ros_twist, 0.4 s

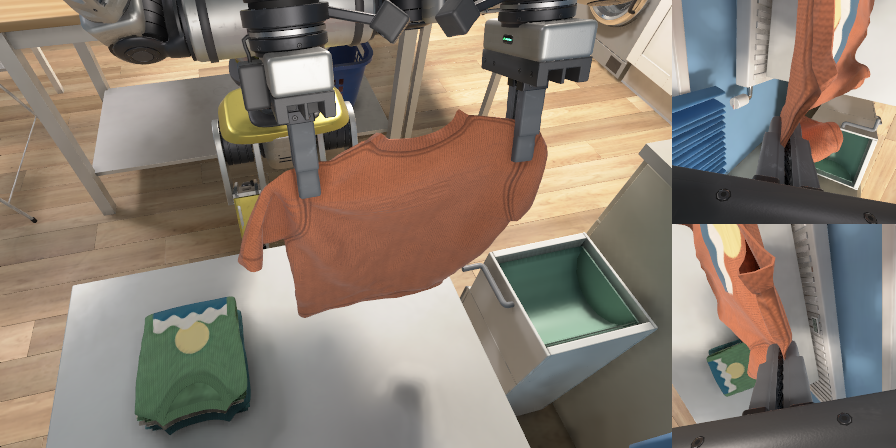R 469 -36 1146, 39 0 -92, 92 0 39, 2. L 469 189 1145, 40 0 -92, -91 10 -40, 3. Base. Camera 748 -79 1439, -60 15 -79, 24 97 1

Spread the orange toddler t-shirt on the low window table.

right_twist: {linear: {x: -0.023, y: 0.000, z: -0.092}, angular: {x: 0.00, y: 0.23, z: 0.00}}
right_gripper: {position: 0.000}
left_twist: {linear: {x: -0.024, y: 0.001, z: -0.093}, angular: {x: 0.00, y: 0.23, z: 0.00}}
left_gripper: {position: 0.004}
cmd_vel: {linear: {x: 0.000, y: 0.000}, angular: {z: 0.000}}
